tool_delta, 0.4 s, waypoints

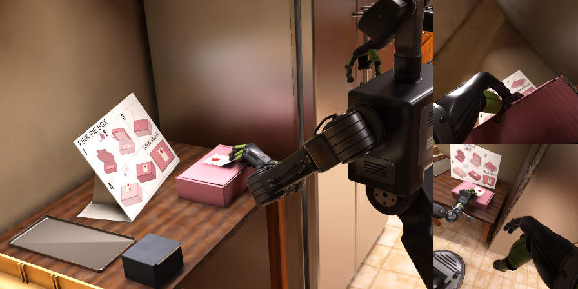R 410 676 1894, -9 96 -27, -81 8 58, 76, tips 15 1 124, 24 92 126, 7 92 125, -10 40 66, -22 39 59. L -20 897 1837, -79 39 48, 32 92 -21, 0, tips 14 -42 124, 23 -52 125, 6 -54 125, -10 -43 56, -22 -41 51. Base. Camera 992, -4 41 91, 100 9 0

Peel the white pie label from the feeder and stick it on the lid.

R500500500500500501499t500500500i500500500m500499500r500500500l500500500 L499500501t501488495i498507497m499506497r500501500l500500500 B500500500
